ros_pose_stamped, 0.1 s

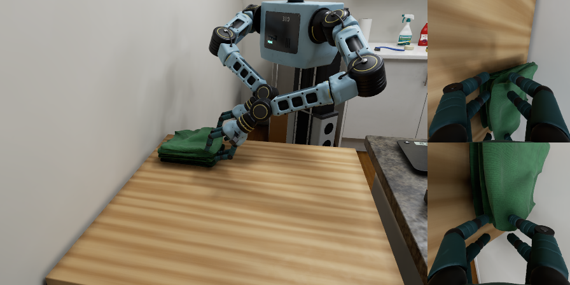R 406 41 922, 52 -49 -70, 51 -48 71, 30, tips 19 -23 131, 19 23 131, -19 23 131, -19 -23 131. L 521 162 923, 51 -49 -71, 51 -49 71, 29, tips 18 23 131, 19 -23 131, -19 -23 131, -19 23 131. Base. Camera 1028 1027 1425, -46 -78 -43, -86 51 -2
right_pose: {position: {x: 0.4056, y: 0.0411, z: 0.9224}, orientation: {x: 0.848, y: 0.365, z: 0.151, w: 0.355}}
right_gripper: {position: 0.0298}
right_thumb: {thumb_x: 0.0189, thumb_y: -0.0231, thumb_z: 0.1312}
right_index: {index_x: 0.0186, index_y: 0.0229, index_z: 0.1312}
right_middle: {middle_x: -0.0186, middle_y: 0.0227, middle_z: 0.1311}
right_ring: {ring_x: -0.0186, ring_y: -0.0231, ring_z: 0.1308}
left_pose: {position: {x: 0.5206, y: 0.1615, z: 0.9228}, orientation: {x: 0.849, y: 0.365, z: 0.151, w: 0.351}}
left_gripper: {position: 0.0294}
left_thumb: {thumb_x: 0.0185, thumb_y: 0.0228, thumb_z: 0.1311}
left_index: {index_x: 0.0186, index_y: -0.0229, index_z: 0.1312}
left_middle: {middle_x: -0.0186, middle_y: -0.0233, middle_z: 0.1314}
left_ring: {ring_x: -0.0186, ring_y: 0.0230, ring_z: 0.1312}
base: {forward: 0.0000, left: 0.0000, turn_left: 0.000}

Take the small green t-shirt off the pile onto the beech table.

right_pose: {position: {x: 0.3979, y: 0.0475, z: 0.9263}, orientation: {x: 0.848, y: 0.365, z: 0.151, w: 0.354}}
right_gripper: {position: 0.0300}
right_thumb: {thumb_x: 0.0189, thumb_y: -0.0232, thumb_z: 0.1312}
right_index: {index_x: 0.0186, index_y: 0.0229, index_z: 0.1311}
right_middle: {middle_x: -0.0186, middle_y: 0.0228, middle_z: 0.1310}
right_ring: {ring_x: -0.0186, ring_y: -0.0232, ring_z: 0.1307}
left_pose: {position: {x: 0.5129, y: 0.1686, z: 0.9265}, orientation: {x: 0.849, y: 0.365, z: 0.151, w: 0.351}}
left_gripper: {position: 0.0296}
left_thumb: {thumb_x: 0.0185, thumb_y: 0.0226, thumb_z: 0.1311}
left_index: {index_x: 0.0186, index_y: -0.0230, index_z: 0.1311}
left_middle: {middle_x: -0.0186, middle_y: -0.0234, middle_z: 0.1314}
left_ring: {ring_x: -0.0186, ring_y: 0.0232, ring_z: 0.1311}
base: {forward: 0.0001, left: -0.0001, turn_left: 0.000}
